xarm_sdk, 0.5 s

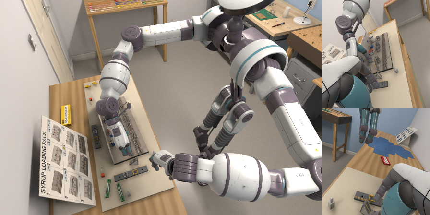R 661 193 1000, -22 5 -97, 11 99 3, 12, tips 21 35 153, 23 81 155, 9 54 93. L 542 400 1082, 0 0 -100, -42 91 0, 51, tips 22 -22 153, 30 -93 155, 6 -94 155. Base. Camera 686 809 1958, -21 -64 -74, -95 31 -1
right.set_servo_cartesian([660.9, 192.9, 999.7, 178.1, -12.7, 174.1])
right.set_gripper_position(84)
right.move_thumb(21.1, 35.4, 153.0)
right.move_index(23.2, 80.6, 154.7)
right.move_middle(8.7, 54.4, 92.9)
left.set_servo_cartesian([541.5, 399.9, 1082.4, -179.9, 0.2, -155.2])
left.set_gripper_position(363)
left.move_thumb(21.8, -22.1, 153.3)
left.move_index(30.1, -93.3, 154.7)
left.move_middle(6.0, -93.5, 154.6)
base.move(0.0, 0.0, 0.0)

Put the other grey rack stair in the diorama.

right.set_servo_cartesian([661.9, 200.8, 976.9, 177.8, -15.0, 158.4])
right.set_gripper_position(82)
right.move_thumb(21.3, 35.7, 153.0)
right.move_index(22.9, 80.3, 154.7)
right.move_middle(8.6, 54.5, 93.0)
left.set_servo_cartesian([541.2, 400.1, 1081.4, -180.0, 0.1, -155.2])
left.move_thumb(21.9, -21.6, 153.3)
left.move_middle(6.0, -93.9, 154.6)
base.move(-0.1, 0.1, 0.0)
